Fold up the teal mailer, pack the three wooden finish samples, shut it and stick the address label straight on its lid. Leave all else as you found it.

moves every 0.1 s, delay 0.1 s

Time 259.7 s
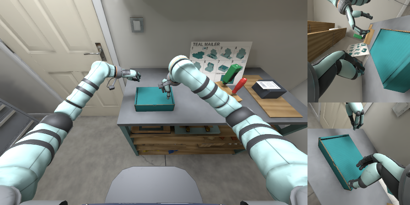C551 R515598346505599486472515595044t513511605i518568605m504568605e581582299 L474599376532584544407538495000t511464603i518458605m503459605e410586293 E500546

R502499498 L495498499 B501493500
L494498499 B501492500
L492499499 B500491501
L490499498 B500489501
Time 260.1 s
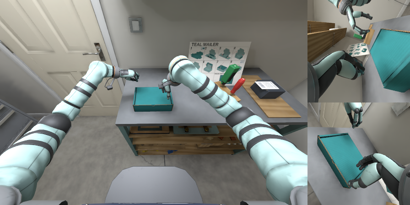C551 R515598346505599486472515595044t513511605i518568605m504568605e580582299 L471599376532584544407538495000t511464603i518458605m503459605e408586293 E500546

L489498497 B501488500
L489498498 B501487500
L488499499 B501486501
L487499498 B501485501
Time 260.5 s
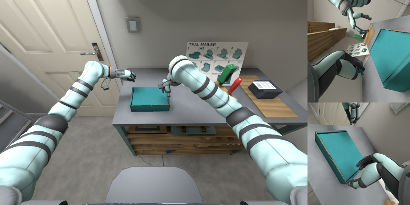C551 R516598346505599486472515595044t513511605i518568605m504568605e580582300 L467599376532584544407538495000t511464603i518458605m503459605e406586291 E500546

L486498498 B501484500
L485498498 B501484500
L486498498 B501484501
L485498498 B501484501
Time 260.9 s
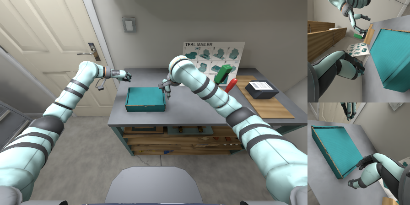C551 R515598346505599486472515595044t513511605i518568605m504568605e580582299 L460599375532584544408538495000t511464603i518458605m503459605e403585289 E500546

R500498499 L485499498 B501484500
L485499498 B501484500
L486498498 B501484501
L487498498 B501485501
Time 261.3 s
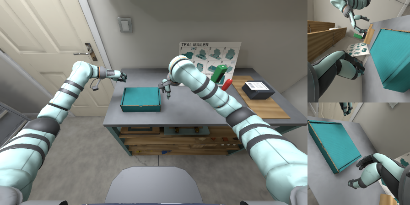C551 R515598346505599486472515595044t513511605i518568605m504568605e581582300 L452599375532584544407538495000t511464603i518458605m503459605e401585287 E500546

L488498498 B501486500
L488498498i500501500 B501487500
L488499499 B501488501
L489499499500501500500i500502499 B500489501
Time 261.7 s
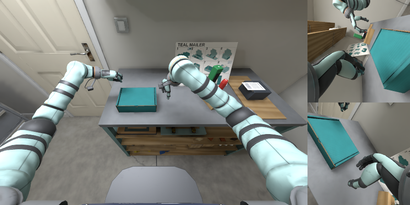C551 R515598346505599486472515595044t513511605i518568605m504568605e580582299 L447599374532584544407537495000t511464603i518458605m503459605e398584287 E500546

L492498498 B500490500
L494498498 B501492500
L494499498 B501494500
L495499499 B500495500
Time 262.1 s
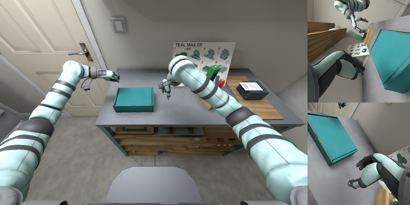C551 R515598346505599486472515595044t513511605i518568605m504568605e580582300 L443599374532584544407538496000t511464603i519458605m503459605e397584286 E500546

L497498499 B500496500
L499498498
L500498498
hold
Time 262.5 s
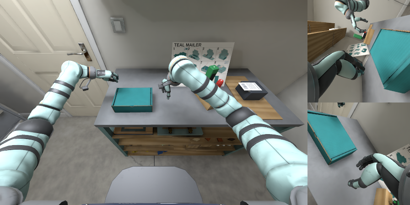C551 R515598346505599486472515595044t513511605i518568605m504568605e580582299 L442599374532584544407537496000t511464603i519458605m503459605e396583286 E500546

hold
hold
hold
R520499489502490491500t500503499i500497500m500497500
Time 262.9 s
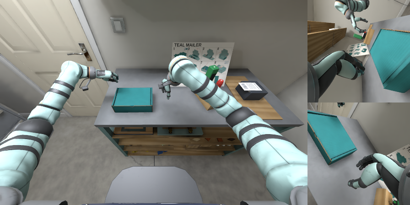C551 R515598346505599486472515595044t513511605i518568605m504568605e580582299 L442599374532584544407538496000t511464603i519458605m503459605e397583286 E500546

R538499479504481481500t500505499m500499500
R545499476504478478500t501518497i500489499m500494499
R546500478503477477500t500501500i500499500m500499500e531495487
R546500481502477477500t501513498i500491499m500494499e528497485
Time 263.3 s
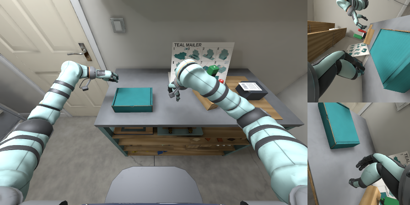C551 R529598339528596494455518587033t513518604i518563605m504565605e591580296 L442599374532584544407538496000t511464603i519458605m503459605e397583286 E500546

R545501484501477476500t499493501i500502500m500500501e527497483
R545502488500478476500e526497481
R546503491499478476500e525500479 Lt499497500
R547503493499478476500m500501500e524502477
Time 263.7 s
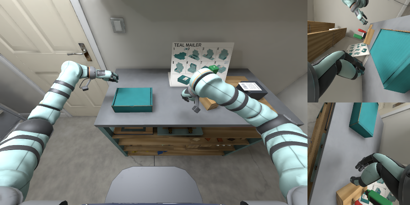C551 R550598334558580512437535569030t513519604i518561605m504563605e603579289 L442599374532584544407538496000t511464603i519458605m503459605e397583286 E500546

R548502495498479475500e523502475
R548501496497479475500
R549502496496479475500 Lt500498499
R550502497495479475500 Li499503500
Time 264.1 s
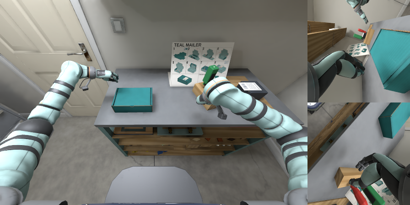C551 R571599333576556533435560546035t512515604i518563605m504563606e614579277 L442599374532584544407538496000t511463604i519458605m503458605e397583286 E500546

R551501499494480475500
R551501500493481475500e521488468
R551502500492481476500
R552502501491481476500
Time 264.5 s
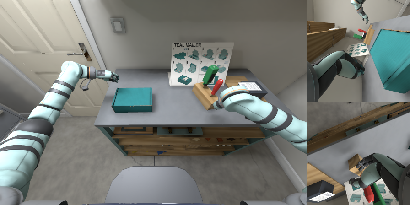C551 R593600333578531554452585522035t512515604i518563605m504563606e625575262 L442599374532584544407538496000t511464604i518459605m503458605e396583286 E500546

R551502503491482476500
R548503508492485479500
R545504514493488483500
R541505521495491488500
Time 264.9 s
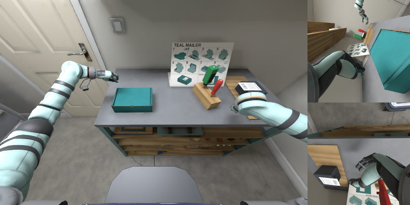C551 R615601337569513571481598500035t512515604i518563605m504563606e631564251 L442599374532584544407537496000t511464604i518459605m503458605e396583287 E500546

R537507527496494492500
R533508532 Li500501500
R529509535 Lt500498499
R523509535
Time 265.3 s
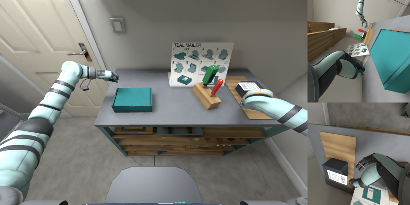C551 R632604349564509576494600493035t512515604i518563605m504563606e631564253 L442599374532584544407537496000t511464604i518459605m503458605e396583286 E500546

R517510534
R509511531
R502513528
R497513526
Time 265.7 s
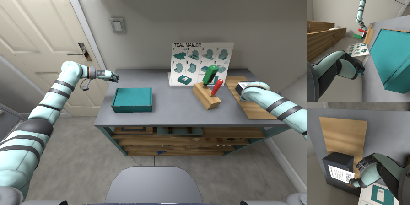C551 R641609364564509576494600493035t512515604i518563605m504563606e625571263 L442599374532584544407537496000t511464604i519458605m503458605e396583286 E500546

R494512523
R494508513
R496502504
R497498500501500500500
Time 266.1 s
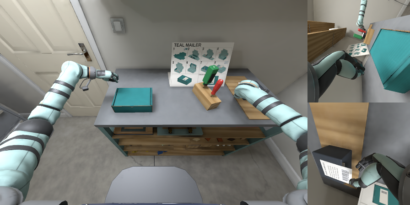C551 R640615373564509576494600493035t512515604i518563605m504563606e619576272 L442599374532584544407537496000t511464604i519458605m503458605e396583286 E500546

R498498499 Lt499497499
R499499499500500500500
R500498500t501503500i500498501m500497500
R507496505t501506500i500496501m500494500
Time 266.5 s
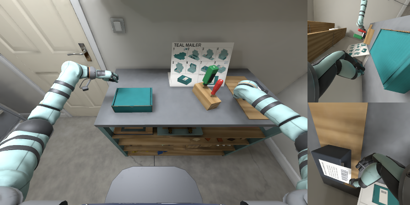C551 R640615373564509576494600493035t512515604i518563605m504563606e619576272 L442599374532584544407537496000t511464603i519458605m503458605e396583286 E500546

R513495509i500496500
R514496509m500499499
R510497507t500508499i500495499m500498499
R505498502t500501500i500498500
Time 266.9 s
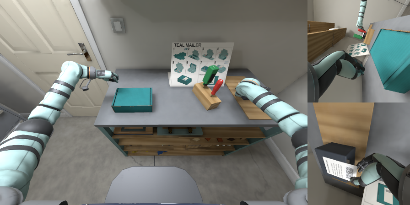C551 R645614377564509576494600493025t513521604i518558605m504558605e617575276 L442599374532584544407537496000t511464603i519458605m503458605e396583286 E500546

R501498499t500505499i500496499m500497500 Li499502499
Rt500497500i500501500m500500501
Rt499500500i500499500m500499500
Rt500502501i500497501m500496500 Lt500498499
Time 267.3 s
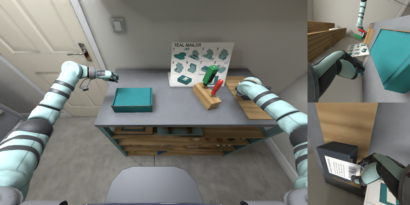C551 R646614378564509576494600493020t513524604i518556605m504557605e617575276 L442599374532584544407537496000t511464603i518458605m503458605e396583286 E500546

Rm500495500
Rt500504500i500496500m500496500
Rt500505500i500494500m500495500
Rt500505500i500494500m500495500
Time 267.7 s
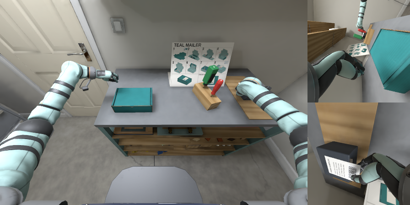C551 R646614378564509576494600493012t513527605i518552605m504552605e617575276 L442599374532584544407537496000t511464603i518458605m503458605e396583286 E500546

Rt500505500i500494500m500495500
Rt500505500i500494500m500495500
Rt500505500i500495500m500495500
Rt500503500i500497499m500499500
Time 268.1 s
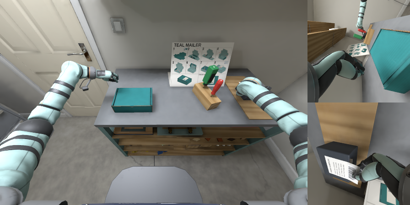C551 R646614378564509576494600493000t513533605i518545606m504545605e617575276 L442599374532584544407537496000t511464603i518458605m503458605e396583286 E500546

Rt500505498i499495498m500499499
Rt501510495i499492496m500498498
Rt501513494i499490496m500497498
R499498499
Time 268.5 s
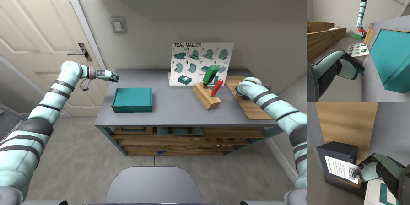C551 R646614378564509576494600493000t513535604i518544605m504544604e617575276 L442599374532584544407537496000t511464603i518458605m503458605e396583286 E500546

Ri499490496
hold
hold
hold
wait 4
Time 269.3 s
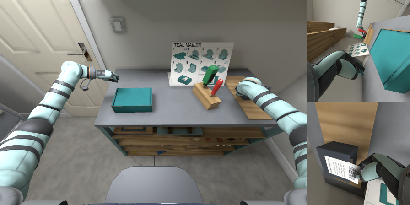C551 R646614378564509576494600493000t513535604i518544606m503544604e617575276 L442599374532584544407537496000t511464603i518458605m503458605e396583286 E500546

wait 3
R499498499
hold
hold
R497491499
R495483499
R494476499
R496471498
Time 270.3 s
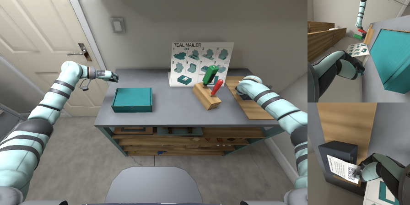C551 R645611378564509576494600493000t513535604i518543605m503544604e617574276 L442599374532584544407537496000t511464603i518458605m503458605e396583286 E500546

R498469494
R500468488
R503469478
R506472472
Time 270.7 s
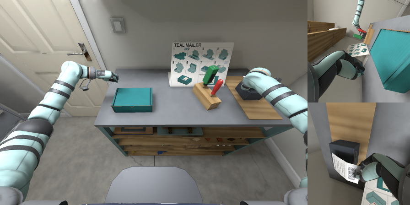C551 R644598375564509576494600493000t513535604i518543605m503544604e621568273 L442599374532584544407537496000t511464603i518458605m503458605e396583286 E500546

R505483480
Rt500511496m500496498
hold
R499499500
